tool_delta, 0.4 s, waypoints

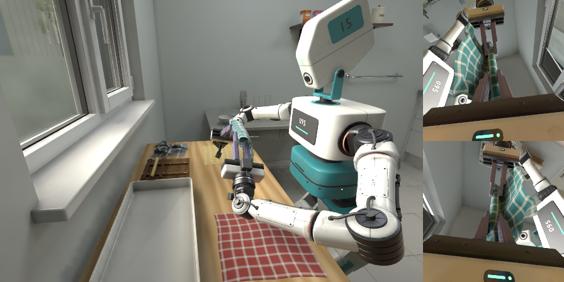R 87 263 863, 20 -52 -83, 97 21 10, 21. L 97 264 760, 2 -52 86, -97 -21 -10, 21. Base. Camera 485, -1 34 94, 100 1 0

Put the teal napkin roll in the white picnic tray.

R497502502514500523497 L497497502487499478496 B500500500
